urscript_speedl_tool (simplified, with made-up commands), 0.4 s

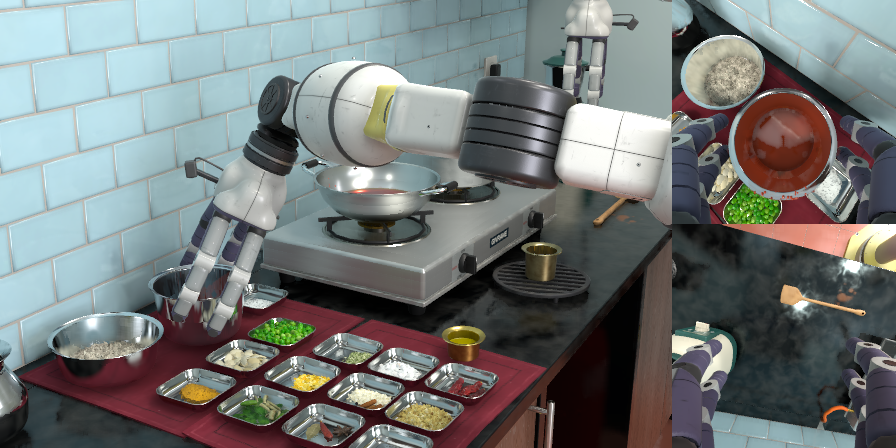R 604 416 2287, 0 100 0, -31 0 -95, 202, tips 29 -117 235, 29 116 235, -29 116 235, -29 -116 235. L -226 576 1438, -46 88 -5, -10 0 99, 186, tips 29 106 234, 29 -106 234, -29 -106 235, -29 106 234. Camera 655, 0 31 95, 100 1 0

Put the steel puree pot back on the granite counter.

right: speedl(in_tool([0.000, 0.000, 0.000, 0.00, 0.00, 0.00]), a=5)
right: rq_move(0)
right: set_thumb([0.000, 0.000, 0.000])
right: set_index([0.000, 0.000, 0.000])
right: set_middle([0.000, 0.000, 0.000])
right: set_ring([0.000, 0.000, 0.000])
left: speedl(in_tool([0.045, 0.000, -0.158, 0.00, 0.01, 0.00]), a=5)
left: rq_move(20)
left: set_thumb([0.000, 0.000, 0.000])
left: set_index([0.000, 0.000, 0.000])
left: set_middle([0.000, 0.000, 0.000])
left: set_ring([0.000, 0.000, 0.000])
